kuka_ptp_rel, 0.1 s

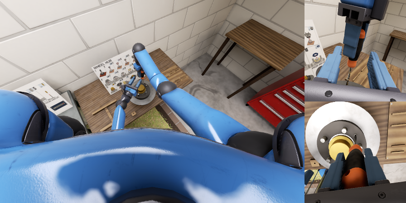R joints -33 52 45 0 -96 168, 607 129 261, 0 1 -100, 71 -71 0, 33. L joints 4 -17 106 91 -24 89, 534 155 279, 94 -35 0, -35 -94 0, 46. Torso joints 823. Base. Camera 88 5 917, 40 3 -92, 8 -100 0

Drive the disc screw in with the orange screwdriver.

R: PTP_REL {A1 0.00, A2 0.01, A3 0.51, A4 0.00, A5 -0.52, A6 0.01}
R: GRIP(0.0)
